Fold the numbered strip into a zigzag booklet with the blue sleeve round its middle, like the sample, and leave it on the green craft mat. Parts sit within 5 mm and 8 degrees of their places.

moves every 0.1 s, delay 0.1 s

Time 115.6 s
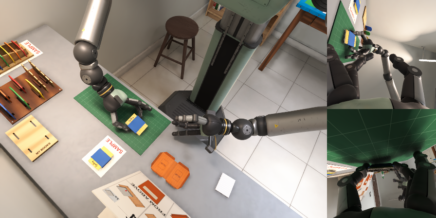C558 R491680346564565459563486576053t500463645i523579645m500534647r477577645e465594441 L531650332401491505507403478036t500528645i523398629m500474647r477397629e651600320

hold
R500499501
L500499502
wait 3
Rt500505500i500499500m500492499
R500498501t500501500i500499500m500499500
Rt500499500i500501500m500501500
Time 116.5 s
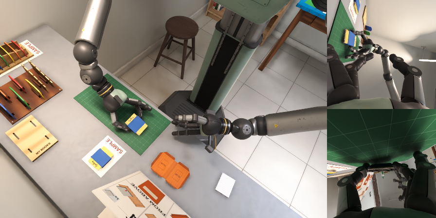C558 R491680346564565459563486576054t500462645i523578645m500534647r477577645e465594441 L530650332401491505507403478036t500528645i523398629m500474647r477397629e651600320

Ri500501500
Rt500499500m500501500
Rt500499500
Rt500495500i500501499m500504500r500502499
Rt500493500i500512493m500507500r500512494
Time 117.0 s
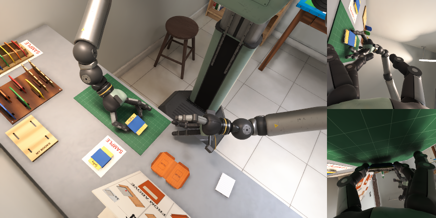C558 R491679346564565459563486576058t500461645i523579645m500536647r477577645e465594441 L530650332401491505507403478036t500528645i523398629m500474647r477397629e651600320

Rt500495500i500517490m500506500r500514492
Rt500498500i500516490m500503500r500517490
Ri500513491r500512492
R501498501i500508493r500509494
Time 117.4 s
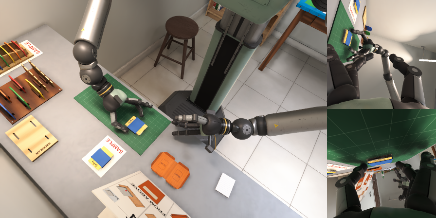C558 R491679346564565459563486576068t500456645i523595636m500542647r477593637e465594441 L530650332401491505507403478036t500528645i523398629m500474647r477397629e651600320

R501496501i500506495r500507494
R501493501r500506496
R499487503i500502498
R496478505
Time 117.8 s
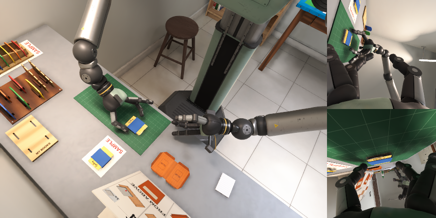C558 R491677346564565459563487576068t500456645i523602630m500542647r477601630e464593442 L530650332401491505507403478036t500528645i523398629m500474647r477397629e651600320

R492470509
R487464514
R485464515
R488470513
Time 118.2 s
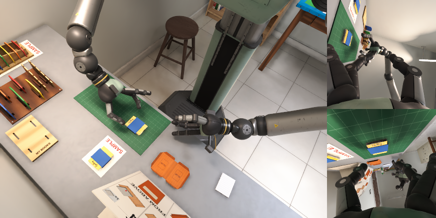C558 R487666349563566459563487576068t500456645i523602629m500542647r477602629e460588448 L530650332401491505508403478036t500528645i523398629m500474647r477397629e651600320

R492479509
R497490504
hold
hold
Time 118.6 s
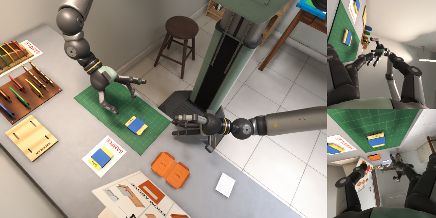C558 R483657353563566459563487576068t500456645i523602629m500542647r477602629e458583452 L530650332401491505507403479036t500528645i523398629m500474647r477397629e651600320

hold
hold
hold
hold
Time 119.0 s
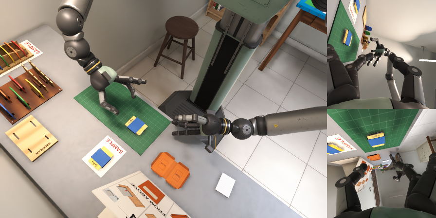C558 R483657353563565459563487576068t500456645i523602629m500542647r477602629e458583452 L530650332401491505507403478036t500528645i523398629m500474647r477397629e651600320

hold
hold
hold
hold
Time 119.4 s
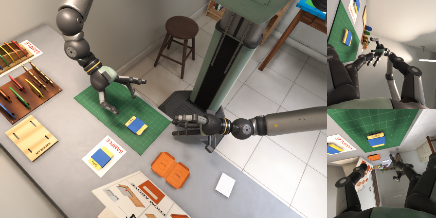C558 R483657353563565459563487576068t500456645i523602629m500542647r477602629e458583452 L530650332401491505507403478036t500528645i523398629m500474647r477397629e651600320

done
